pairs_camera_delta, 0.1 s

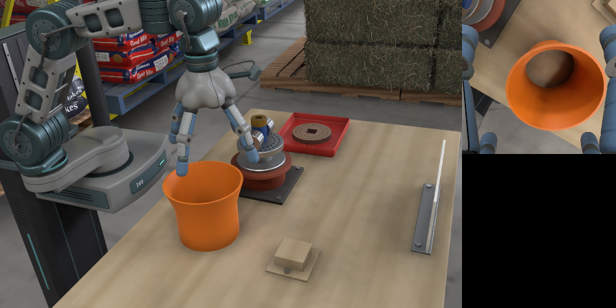R -38 -17 903, 8 87 48, -54 45 -71, 160, tips 0 -94 158, 94 0 157, 0 94 157, -94 0 157. Base. Camera 605, -8 -87 -48

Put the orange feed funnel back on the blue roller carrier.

position x=-18 y=+24 z=-16 rotation rx=-1.4 ry=-15.2 rz=-8.5 thumb thumb_x=+0 thumb_y=+0 thumb_z=+0 index index_x=+0 index_y=+0 index_z=+0 middle middle_x=+0 middle_y=+0 middle_z=+0 ring ring_x=+1 ring_y=+0 ring_z=+0
